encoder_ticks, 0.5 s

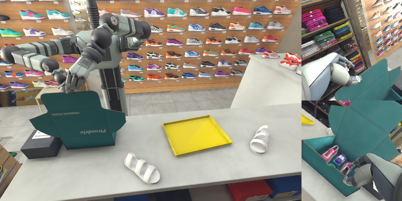R joints 99 40 77 116 48 33 -21, 526 -65 101, 9 33 -94, 99 6 12, 18, tips 13 18 105, 13 60 105, 6 37 63, -8 34 56. L joints 117 18 83 62 49 -8 -33, 676 15 334, 11 -50 -86, -98 8 -17, 17, tips 13 -19 105, 13 -60 106, 5 -37 62, -8 -34 56. Torso joints 835. Base. Camera 1114 237 586, -80 8 -59, 11 99 -1
3173,2500,2926,3369,2595,2423,1805,18,13,18,105,13,60,105,6,37,63,-8,34,56,3375,2258,2989,2752,2606,1959,1672,17,13,-19,105,13,-60,106,5,-37,62,-8,-34,56,835,0,0,2048

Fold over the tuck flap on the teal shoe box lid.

3145,2501,2907,3362,2551,2446,1772,18,13,18,105,13,60,105,5,37,63,-8,34,56,3348,2277,2984,2792,2577,1992,1680,17,13,-18,105,12,-60,106,5,-37,62,-9,-34,55,835,0,0,2048
